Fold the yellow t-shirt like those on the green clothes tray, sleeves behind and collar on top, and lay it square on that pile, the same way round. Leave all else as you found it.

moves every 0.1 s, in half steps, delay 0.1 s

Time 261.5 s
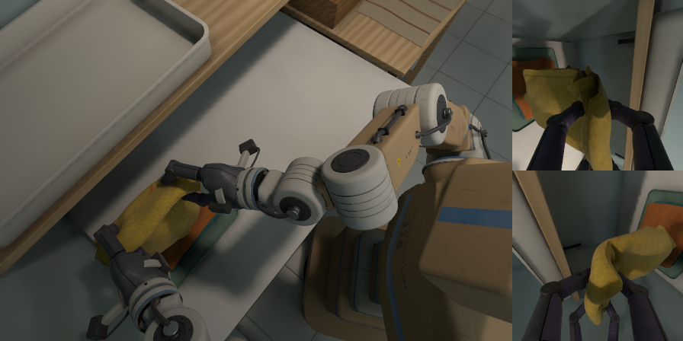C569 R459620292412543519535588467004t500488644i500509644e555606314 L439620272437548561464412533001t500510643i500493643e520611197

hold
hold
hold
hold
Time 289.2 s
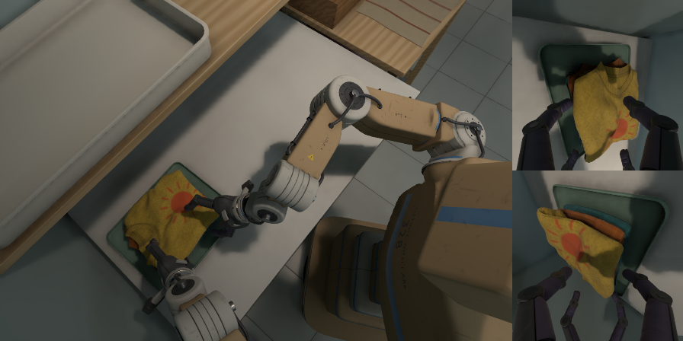C569 R458683290428569499560561448078t500452646i500547647e536630335 L439684270455580540440439552078t500548646i500453647e507632201

R509476496 L507478496
R507476496e507486491 L507478498
R504484499e506488493 L506484500
hold
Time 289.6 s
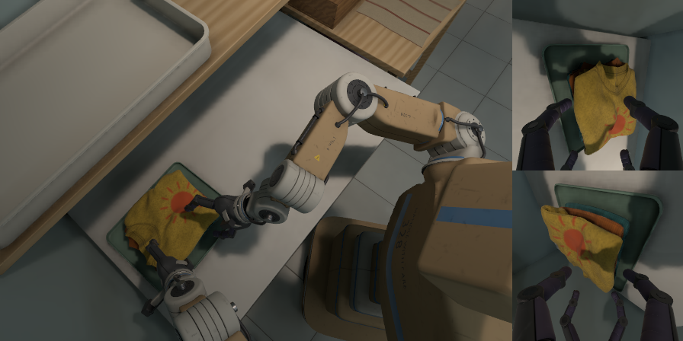C569 R459679289428570499560561448079t500452646i500547647e538626334 L440680269455580540440439552079t500548646i500453647e508630200

hold
L502498499
hold
hold
hold
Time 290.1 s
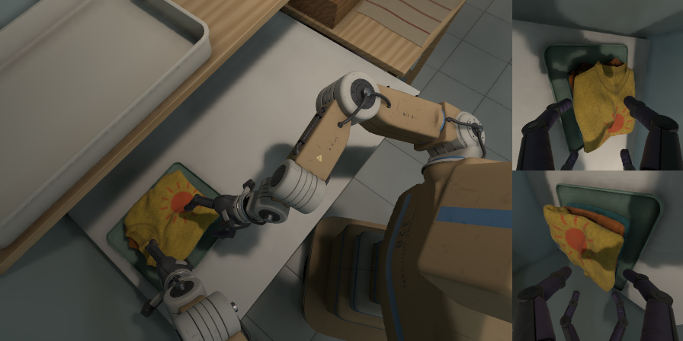C569 R459679289428570499560561448079t500452646i500547647e538626334 L440679269455580540440440552079t500548646i500453647e508630200

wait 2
R501490502506496500500t500501500i500499500
R499484504515492500500
R498482506518490501500t500505500i500493500
R498482508518488501500t500502500i500498500
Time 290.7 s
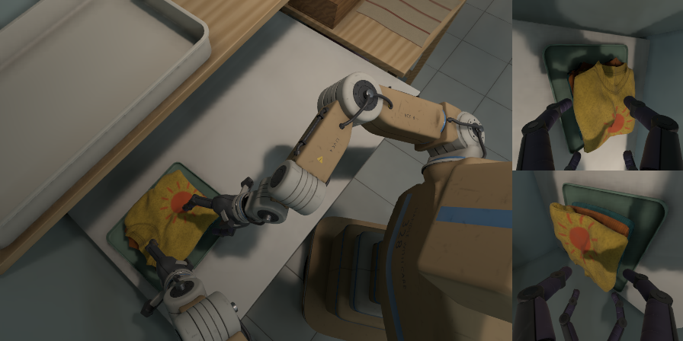C569 R458677290428570501563565456076t500453646i500546647e538624332 L440679269455580540440440552079t500548646i500453647e508630200

R498484508519488499500t500506499i500490499
R498484508521488500500t500501500i500500499
R498482508523488500500i500501500
R495482509523486500500t500499500i500503500
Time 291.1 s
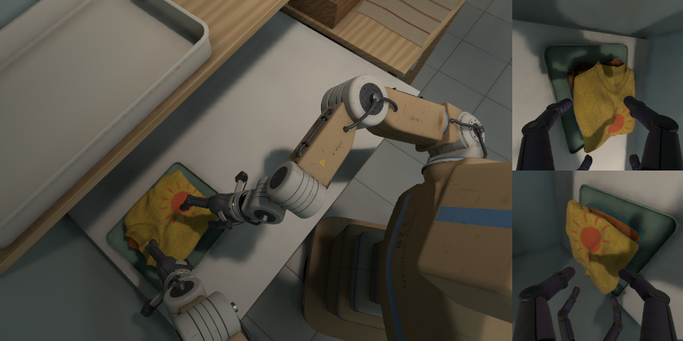C569 R457674291429570505566569470067t500457646i500540646e539622330 L440679269455580540440440552079t500548646i500453647e508630200

R495482511525486501500
R495484511525486501500i500499500
R495486511525486499500t500505500i500493500
R495488511525484499500t500503500i500497500
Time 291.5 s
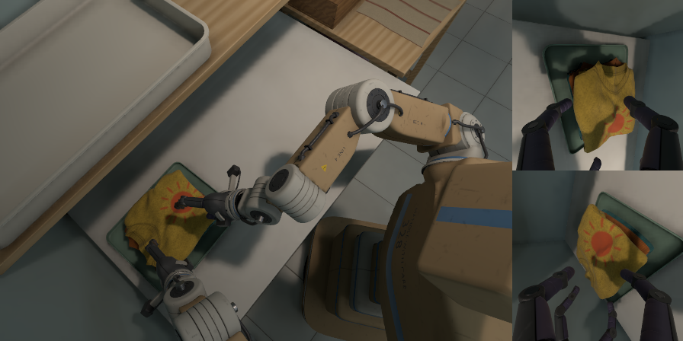C569 R455671294428569510569572494068t500457646i500541646e541620326 L440679269455580540440440552079t500548646i500453647e508630200

R495490511525484501500t500507499i500490499
R494492513525486501500t500501500i500499500
R492496512525486501500
R492498514525486501500t500500501i500502501
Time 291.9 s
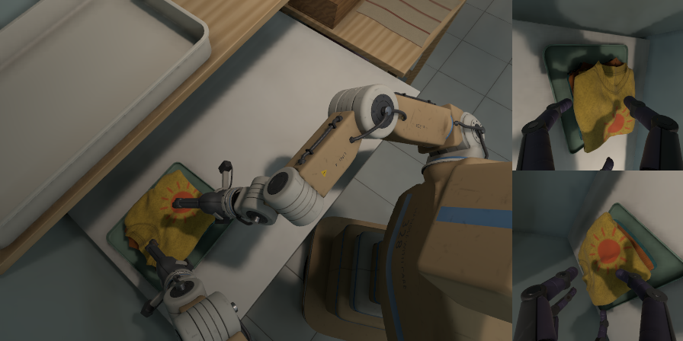C569 R453670296427567515568572515059t500461646i500536646e542619323 L440679269455580540440440552079t500548646i500453647e508630200

R491498516525484501500
R489498516525484501500t500501500
R487498515525486501500t500504499i500493499
R487498515525486499500t500503500i500497500
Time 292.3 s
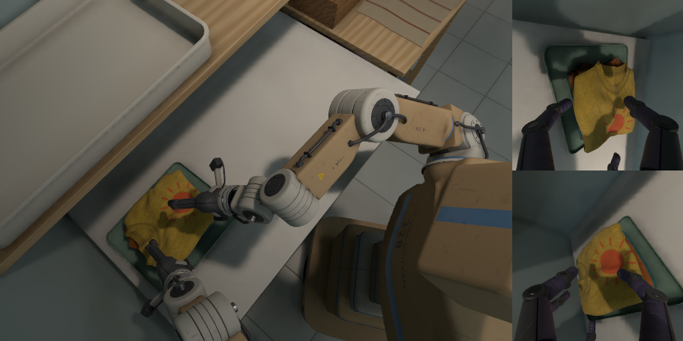C569 R450670299425564519565567536058t500463646i500537647e542620322 L440679269455580540440440552079t500548646i500453647e508630200

R485500516525484499500t500507499i500490498
R485500516525484501500t500502500i500499500
R484500518527486501500
R484500518527484501500t500500501i500500501
